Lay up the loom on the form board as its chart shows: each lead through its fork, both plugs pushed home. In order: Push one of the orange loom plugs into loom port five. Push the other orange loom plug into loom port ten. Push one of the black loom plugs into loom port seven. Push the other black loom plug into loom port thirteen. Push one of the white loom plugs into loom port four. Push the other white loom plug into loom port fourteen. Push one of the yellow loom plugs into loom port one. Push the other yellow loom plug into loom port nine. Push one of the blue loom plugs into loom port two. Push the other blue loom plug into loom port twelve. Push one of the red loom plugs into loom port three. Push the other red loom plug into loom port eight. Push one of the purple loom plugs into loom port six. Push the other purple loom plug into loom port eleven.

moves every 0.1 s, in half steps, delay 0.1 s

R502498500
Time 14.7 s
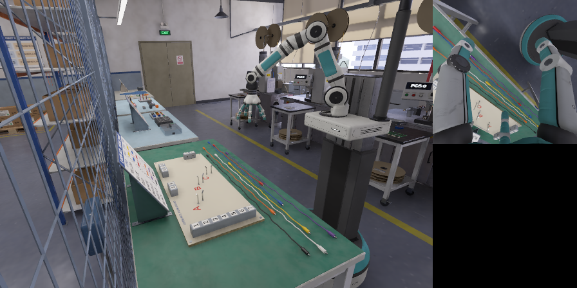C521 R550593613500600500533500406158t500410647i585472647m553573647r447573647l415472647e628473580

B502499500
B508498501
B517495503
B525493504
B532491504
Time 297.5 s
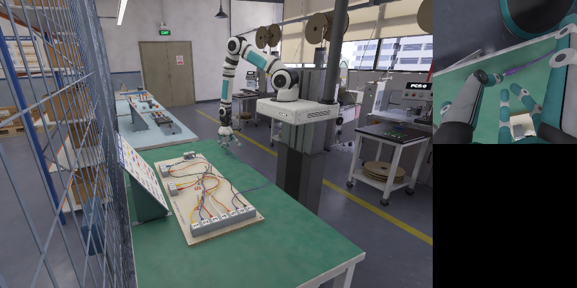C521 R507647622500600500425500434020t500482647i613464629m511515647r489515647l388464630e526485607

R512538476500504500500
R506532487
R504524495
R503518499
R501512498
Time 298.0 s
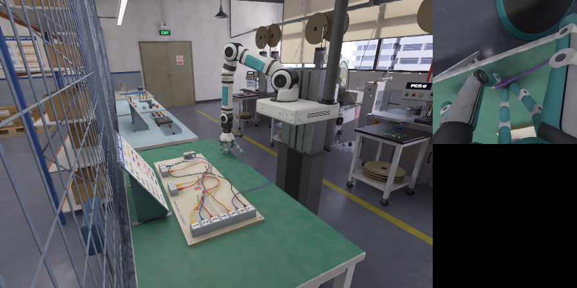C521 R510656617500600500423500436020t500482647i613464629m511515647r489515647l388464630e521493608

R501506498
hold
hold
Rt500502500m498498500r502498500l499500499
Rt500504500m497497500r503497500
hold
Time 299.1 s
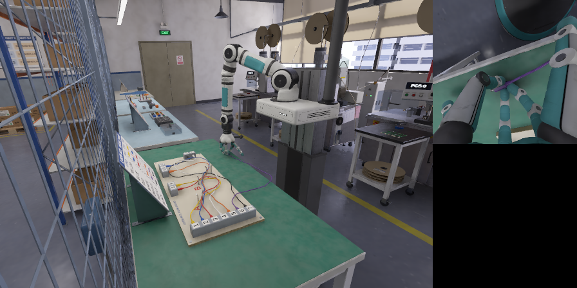C521 R510658617500600500423500436008t500488644i610465632m507510644r493510645l391464632e521494609

R510456482t500523483i494502505m488483485r513482485l506502505
R512452481i494502505l506502504
R510464487i494502504m488483486l505502504
R506482494t500522484i493502504r512482486
Ri494502504l504501502
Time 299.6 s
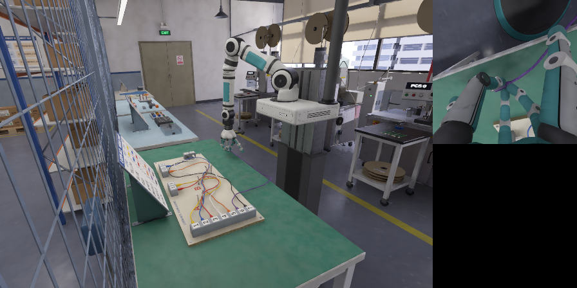C521 R512649613500600500423500436007t500489644i601467639m506509644r493510644l400468640e524485605

Ri493502504l501500500
hold
Rr512483486l503501501
hold
R503500497t500521484i497501501l506502503
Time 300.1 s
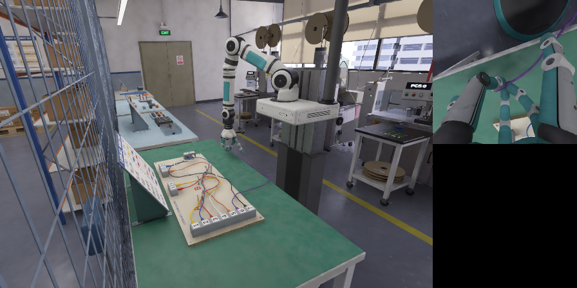C521 R512648613500600500423500436007t500489644i593470644m506509644r493510645l403468641e524485605

Rt500521485m489484487l506502503
hold
hold
R505470491
R505438483500502500500
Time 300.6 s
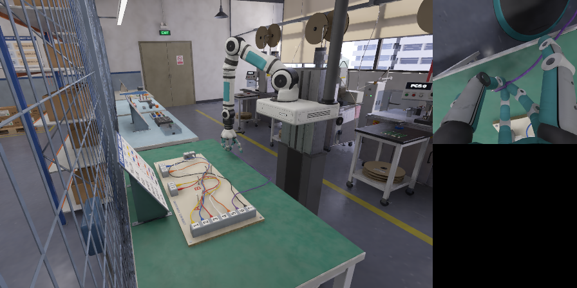C521 R512648613500600500423500436007t500489644i590471645m506509644r493510645l410471645e524485604

R498418480
R487410481
R474406488500502500500
R463406493
R453408498500504500500
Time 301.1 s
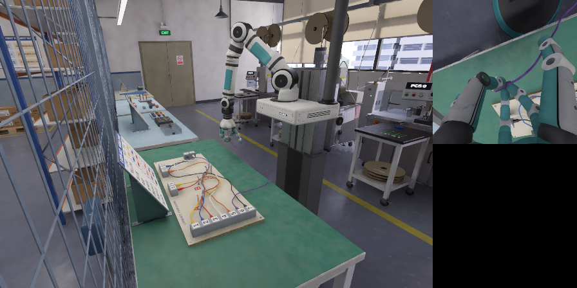C521 R509627609500600500422500437007t500489644i590471645m506509644r494510645l411471645e533467593

R446410500499504502500
R441410502499504502500
R438412504500504500500
R437414506500504500500
R437414506
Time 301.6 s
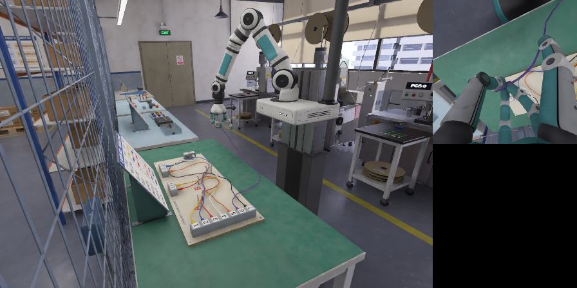C521 R494602609499600501420500440007t500489644i590471645m506509644r494510645l411471645e544455581

R437412506499504502500
R437412506
R437414506499504502500
R437414506
R438414504500504500500
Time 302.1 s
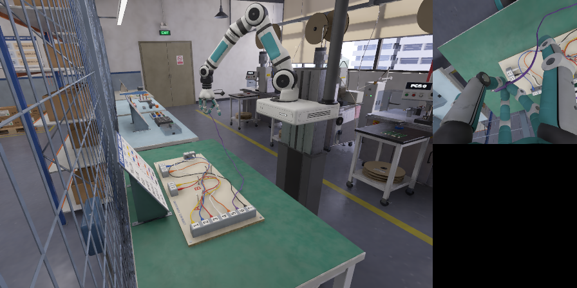C521 R477579610498600501418499443007t500489644i590471645m506509644r494510645l411471645e549451576

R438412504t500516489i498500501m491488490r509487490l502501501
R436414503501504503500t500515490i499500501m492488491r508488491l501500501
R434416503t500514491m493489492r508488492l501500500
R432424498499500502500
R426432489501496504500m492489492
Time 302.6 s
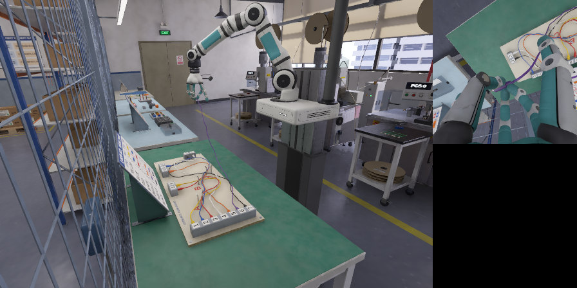C521 R459555611497600502416498446007t500489644i589471646m506509644r493510645l411471646e547452575

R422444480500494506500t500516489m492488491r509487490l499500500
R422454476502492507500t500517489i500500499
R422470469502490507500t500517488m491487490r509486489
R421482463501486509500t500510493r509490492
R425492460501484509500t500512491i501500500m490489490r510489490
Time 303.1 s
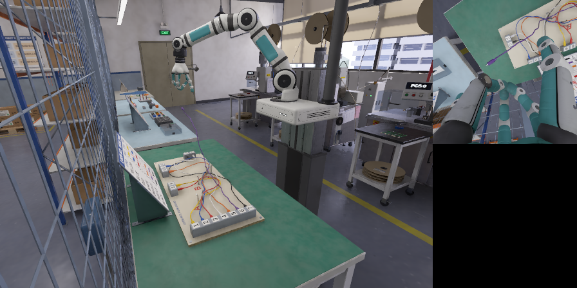C521 R437541606493600502420496441000t500496640i588471645m506505642r494505643l411471645e537457574

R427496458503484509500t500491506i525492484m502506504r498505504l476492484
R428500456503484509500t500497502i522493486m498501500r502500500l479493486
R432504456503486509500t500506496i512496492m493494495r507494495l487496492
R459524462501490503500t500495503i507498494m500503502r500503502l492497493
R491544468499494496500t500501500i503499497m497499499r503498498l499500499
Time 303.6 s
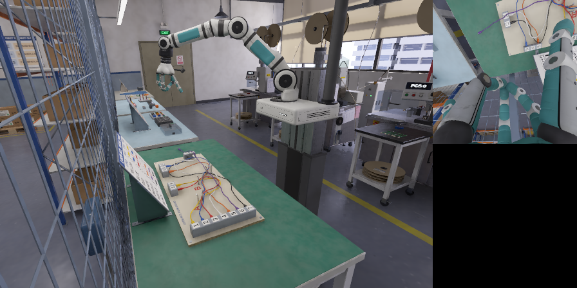C521 R416541594485599503430492429000t500493642i607465634m506506643r494506644l392465633e524467572

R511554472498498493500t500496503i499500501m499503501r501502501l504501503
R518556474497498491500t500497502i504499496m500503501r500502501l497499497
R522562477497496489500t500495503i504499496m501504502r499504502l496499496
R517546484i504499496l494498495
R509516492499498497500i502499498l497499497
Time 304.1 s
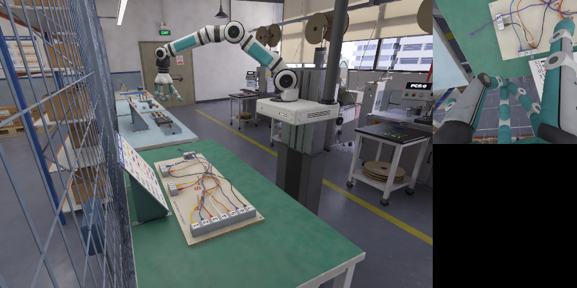C521 R417556587493600501432496427007t500489645i609465633m507509645r493509646l393465635e520471570

Rm500501501
R504496501500500500500l496499496
R502498501i504499496
hold
hold
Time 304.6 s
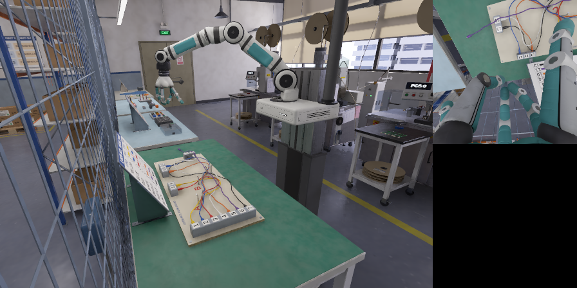C521 R418558586494600501433497426010t500487646i609465633m508511647r492510646l389464631e519471569

hold
R504526522t500496500m502503500r498503500
R503556543501502503500t500495500m503504500r497505500
R503576558r497504500
R502578561503502505500
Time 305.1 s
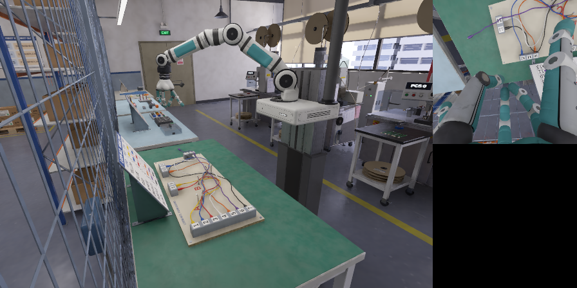C521 R418563589494600501432497426013t500485646i609465633m509512647r492511646l388464629e518473571

R502582561
R504582562503500503500
R503582564503502503500
R504582562503502505500
R504582562503502505500
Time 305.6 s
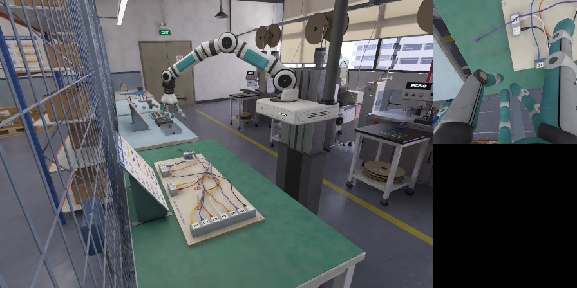C521 R418585605492600503432496427020t500482646i609465633m511515647r489515646l388464629e513483580

R502582561503502505500
R502582561
R504582562503502503500
R504582562505502506500
R504582562
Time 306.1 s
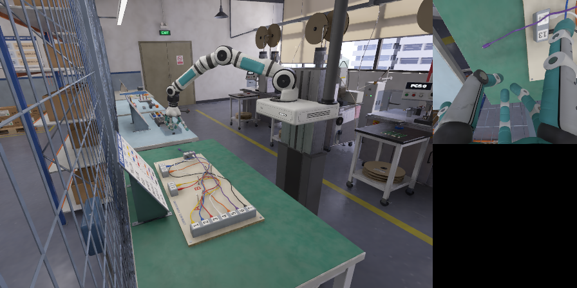C521 R417611625489599505430496428020t500482646i609465633m511515647r489515646l388464629e508499589

R502582561503502503500
R502582561503502505500
R502578559504502508500
R503572558506502508500
R504560547507502511500
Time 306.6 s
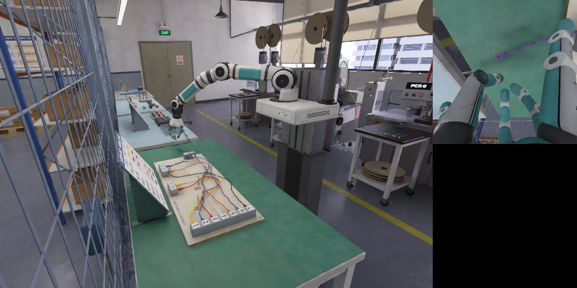C521 R417634642485599507430494429020t500482646i609465633m511515647r489515646l388464629e506521598

R503544537507500511500
R502520520504500508500
hold
hold
hold
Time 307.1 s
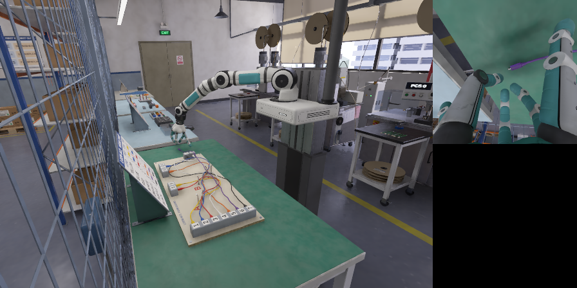C521 R417644650479597511429493429020t500482646i609465633m511515647r489515646l388464629e507530601

hold
hold
hold
R503496499
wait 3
R511514485499500497500
R519534472496498492500
R520544471492498485500
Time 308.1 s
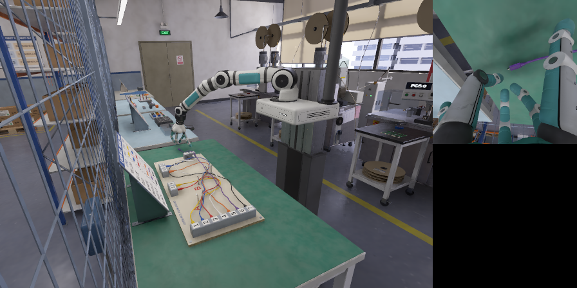C521 R418646649480597511429493429020t500482646i609465633m511515647r489515646l388464629e507530601

R515544479491498481500
R507534490493500483500
R506516495493500489500
R506502495
hold
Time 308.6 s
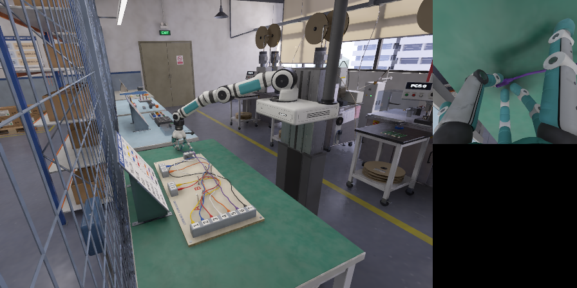C521 R421656644493600504430498429020t500482646i609465633m511515647r489515646l388464629e509554598

hold
hold
R503494499501500498500
R504478499e496494501
R504462499497500495500e492464504
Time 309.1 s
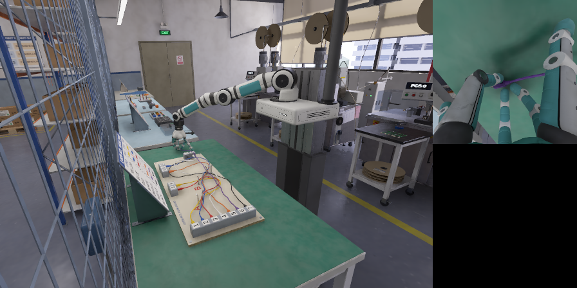C521 R421656644494600503430498429020t500482646i609465633m511515647r489515646l388464629e510557598

R502446501497500495500e488460505
R503444497496500492500
R501444498497500495500
R505462497497500495500
R504476499
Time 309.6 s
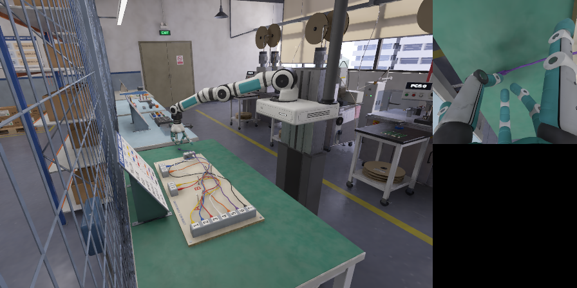C521 R421644644499600501430500429020t500482646i609465633m511515647r489515646l388464629e508549599

R505492497
hold
hold
hold
R510502488t500501500m498498500r501499500
R517508478500498500500t500505500m497496500r503496500
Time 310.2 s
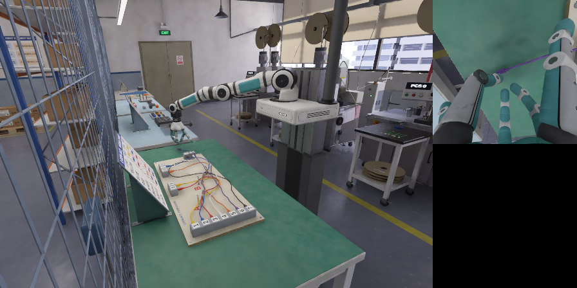C521 R421641644500600500430500429020t500482646i609465633m511515647r489515646l388464629e508549599

R521506473
R523512472500496500500t500505500m496495499r503496500
R525518466t500505500m496495499r503496500
R527528467500496500500t500504500m497495500r503496500
R517536478t500505500m497496500r503496500
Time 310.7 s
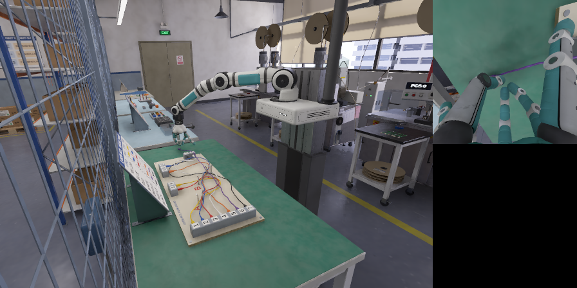C521 R426645637500600500431500427008t500488646i609465633m507510647r492511647l388464629e505531598

R509540492t500505500m496495502r504495500
R503540497t500505500m495495501r505494501
R503532497t500504498m494494498r506494499
R509522492t500514491i501499499m488486491r511488490l504501503
R515512486t500524482i499500501m481477483r517480482l506502505
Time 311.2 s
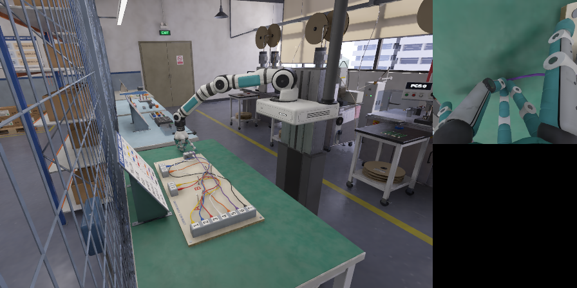C521 R428656634501600500432501426000t500493647i609465633m506505650r494506650l388464629e505537597

R524508478t500529477i496501503m479474478r520477477l506502505
R530506470t500528478i494502504l506502505
R534506465i494502505r520478479l506502505
R534504465i494502504m480475478l506502504
R530498470i494502504l506502504
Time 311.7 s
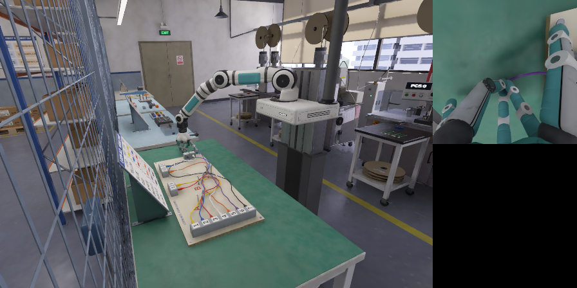C521 R433656629500600501432500426000t500495646i603466637m504503650r493503648l396466636e504528596

R527488475i497501502l506502504
R517468486l507502504
R506456495l507502504
R503470499l507502504
R503490499l506502503
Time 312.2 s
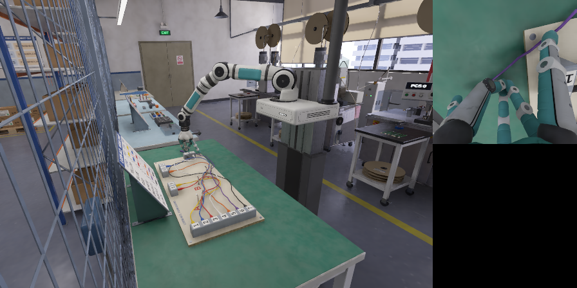C521 R438651624500600500432500426000t500496646i596469642m505503650r494503648l405469642e505517594

hold
Rt500523482i501500499m481478481r518481482l506502503
R503490499t500520484i502499499m483481484r516484484
R503466499t500509491i507498495m490491491r509493491l495498498
R498446506t500493498i515495488m501506498r500506497l484495491
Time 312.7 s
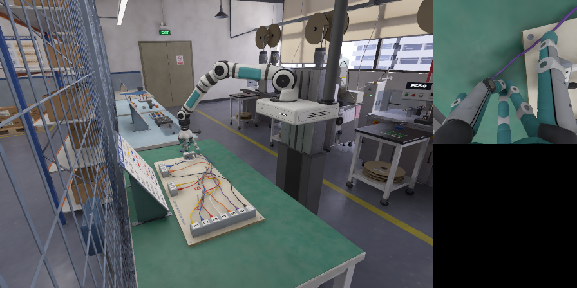C521 R438650624500600500432500426000t500496646i595469643m505503650r494504648l413472646e505516594

R485446522501500503500t500484501i513496490m506513498r495513499l480494488
R471464539t500485502m507514498r494513500l485495490
R461494553501498503500r496510501l488496490
R458518554501498504500t500497501m503506500r498504501l492497493
R464522548501498504500m501502500
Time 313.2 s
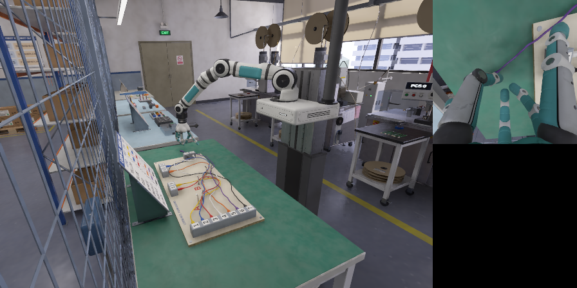C521 R431640632499600501433500426022t500480646i605466636m511515647r489515647l393465634e506516596

R475516534t500501500i504499497
R488506517t500501500m500499500r500499500
hold
Ri504498496
R503498499502500501500i504498496
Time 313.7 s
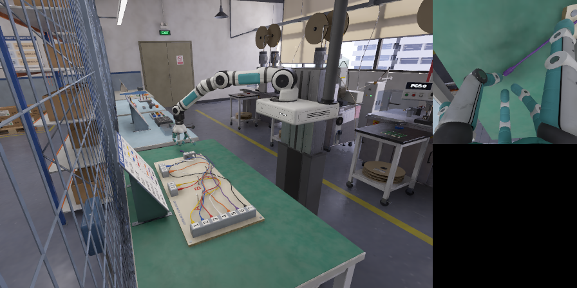C521 R425644639497600501433499425024t500480646i609465633m512517647r488516647l387463629e506530599

Rt500501500m499499499r501499499
hold
R505502497500496500500i501500499
R509516490500482500500m500499500
R513532485500470500500
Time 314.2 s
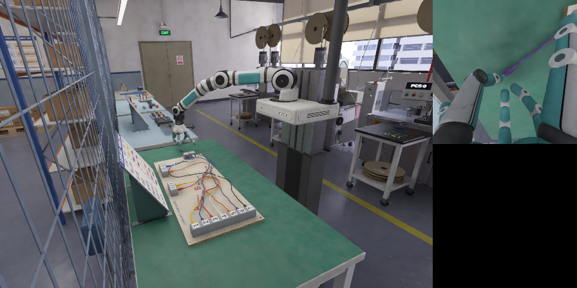C521 R425645639497600502434500425021t500481646i613463629m511516646r489515646l387463629e506530599

R514542483500466500500
R512546487501470498500
R507542492499482496500
R503532497
R503514499498498499500
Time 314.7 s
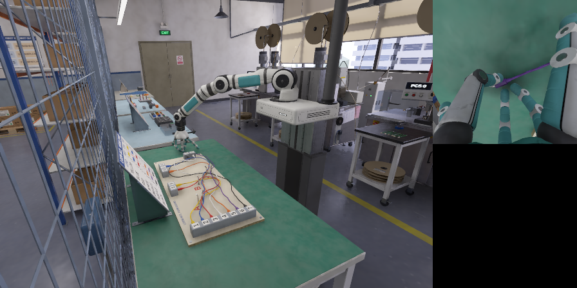C521 R428656636499600501455500410021t500481646i613463629m511515647r489515646l387463629e506538598

Rr500500501
Rt500500501
hold
Rt500501501m499499501r501499501
Rt500504500m497497500r503496500
R505504497t500504500m497496500
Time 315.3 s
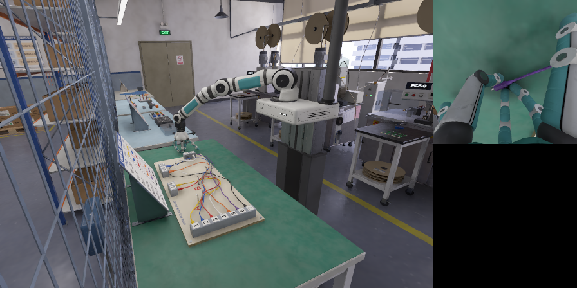C521 R427657636499600500456500410019t500483647i613463629m511514647r490514647l387463629e506541598

Rt500505498i499501501m497496498r503496498l501501501
Rt500510494i494502505m495493495r505492495l506502505
Rt500514492m493490493r507489493
R507496498i494502505l506502505
R513476493i494502505l506502505
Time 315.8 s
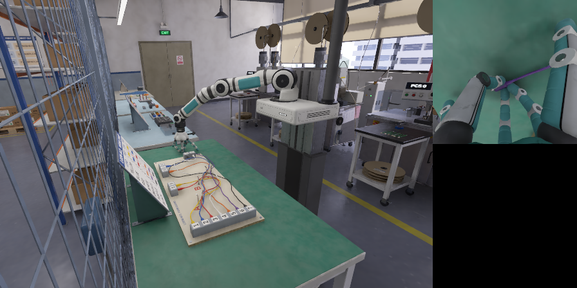C521 R428658636499600500457500410008t500488645i608465633m507510645r493510645l392465633e506541598

R518456489i494502505l506502505
R519448487i494502504l506502504
R519458487i494502504r506490493l506502504
R511476493i494502504l506502504
Ri493502504l507502504
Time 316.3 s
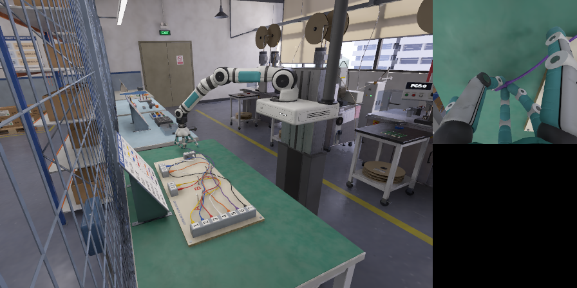C521 R431648633499600500456500410008t500488645i600468639m507510645r493510646l401468639e505525598

Ri493502504l507502504
hold
R505490497i495502503l505502502
R511464491501502498500
R517434484
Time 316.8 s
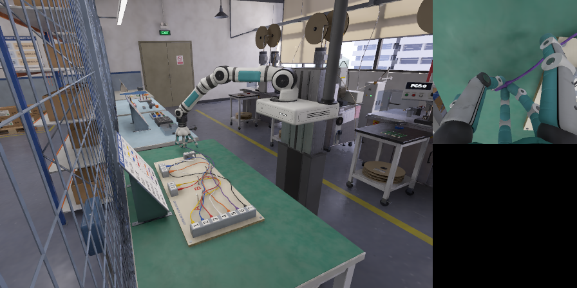C521 R432647633500600500456500410008t500488645i591470644m507510645r493510645l409471644e505523598

R522416482500504500500
R525408481500508500500
R521402479500510500500
R519398479500512500500
R519394479500514500500
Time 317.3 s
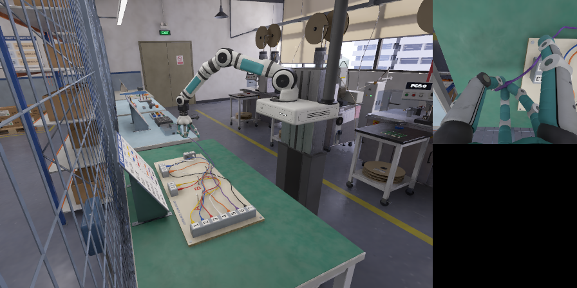C521 R437623628499600501450500413008t500488645i590471645m507510645r493510645l411471645e509500594

R517392478500516500500
R517392480500518500500
R517394480498518499500
R517394480498520499500
R515392479500520500500
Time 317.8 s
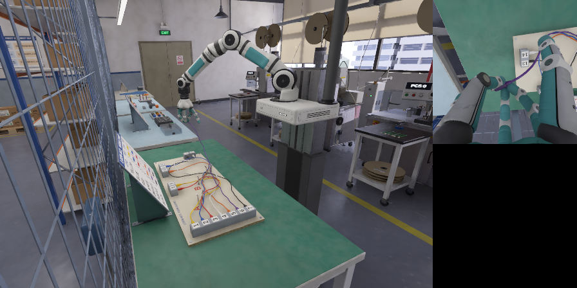C521 R441595623498600501437500423008t500488645i590471645m507510645r493510645l411471645e519478588

R515392478500518500500
R515392478500518500500
R517392480500520500500
R513394479499518502500
R506396475499516502500
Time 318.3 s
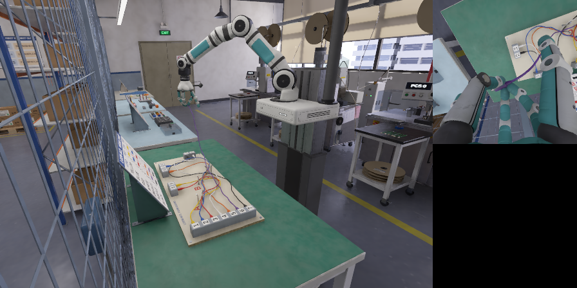C521 R445566617498600502424499436008t500488645i590471645m507510645r493510645l411471645e531463581

R493400469499512502500
R475412461499506504500
R457430455500502506500
R441454454501496509500
R432474456501488509500t500513492m494493495l500500501
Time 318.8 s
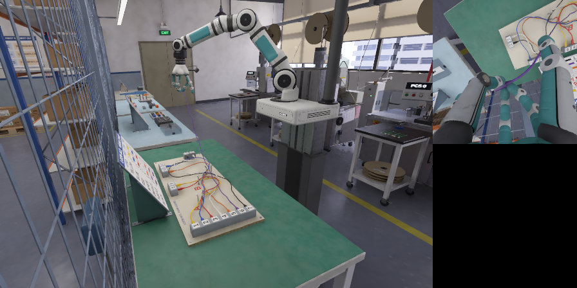C521 R438543607493600502419496441008t500488645i590471645m507510645r493510645l411471645e537457575

R426488456501484509500
R426496456503484509500
R428500456503484509500
R438506458502486507500
R464526461500490500500
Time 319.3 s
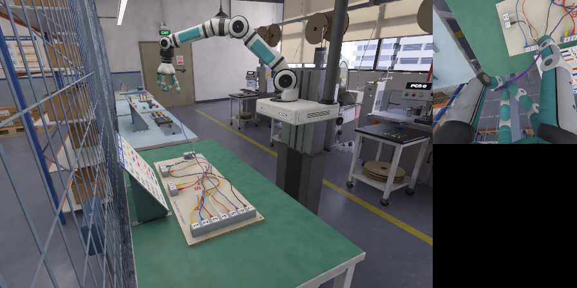C521 R417541595486599503429492430008t500488645i590471645m507510645r493510645l410471645e526465572

R491546468500494494500
R511554472499498491500
R520558477497500491500
R524562478497496491500
R526568479499490491500
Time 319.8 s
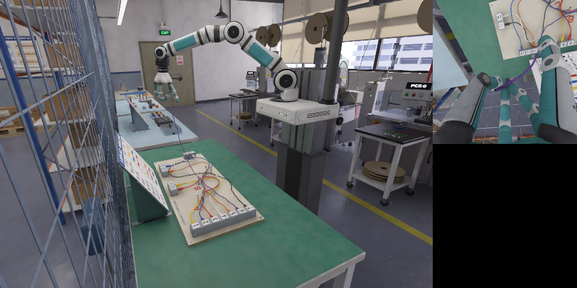C521 R416555587492600502431496427008t500488645i590471645m507510645r493510645l411471645e520471570

R531578480500480492500
R536586486500472494500
R538586491499466497500
R540584494501464498500
R536582492501464498500
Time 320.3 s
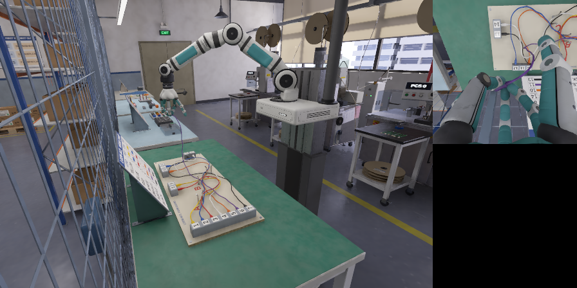C521 R425578583498600500451499413008t500488645i590471645m507510645r493510645l411471645e518473569

R531580489501462498500
R526576485501462498500
R521572481500464500500
R515568478500464500500
R512564474500464500500
